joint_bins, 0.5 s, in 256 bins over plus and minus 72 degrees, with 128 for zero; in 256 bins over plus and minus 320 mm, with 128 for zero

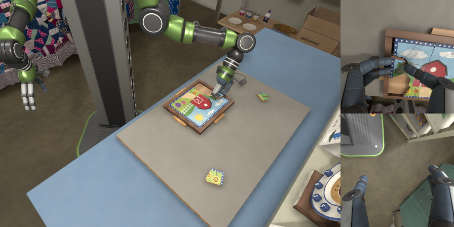R joints -8 -30 110 1 -106 1, 237 -196 834, 24 4 -97, 96 12 24, 126, tips 0 -75 146, 12 74 147, -12 74 147. L joints 86 3 82 33 -108 59, 163 571 846, 0 -1 -100, 77 -64 0, 23, tips 0 21 129, 12 -18 130, -12 -19 130. Torso joints 766. Base. Camera 848 351 1496, -65 1 -76, -4 100 5

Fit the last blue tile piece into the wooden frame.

128 128 128 128 128 128 255 128 128 128 128 128 128 128 128 128 127 128 126 128 130 128 16 128 128 128 128 128 128 128 128 128 128 128 128 128
